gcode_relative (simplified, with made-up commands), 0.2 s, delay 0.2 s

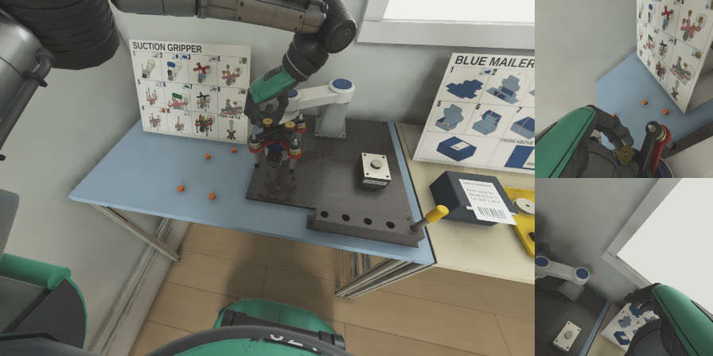R 478 -213 498, 0 0 -100, 100 0 0, 96, tips 15 -12 123, 21 106 124, 4 106 125, -13 107 122, -28 104 102. L 528 97 189, 0 0 -100, 5 -100 0, 20, tips 16 -30 125, 24 -64 126, 6 -66 125, -10 -40 66, -21 -39 60. Base. Head 11 45. Camera 138 15 484, 59 14 -80, 19 -98 -3

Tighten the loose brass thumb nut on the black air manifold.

T2 G91 G1 X-0.2 Y0.8 Z-0.6 A-0.1 B0.0 C-24.6 S2.5
T2 M100 (thumb) 1.3 -14.2 -4.0
T2 M100 (index) -1.0 7.0 -1.8
T2 M100 (middle) 0.0 6.1 -2.2
T2 M100 (ring) 0.1 0.1 -3.1
T2 M100 (little) 0.1 0.1 -2.8
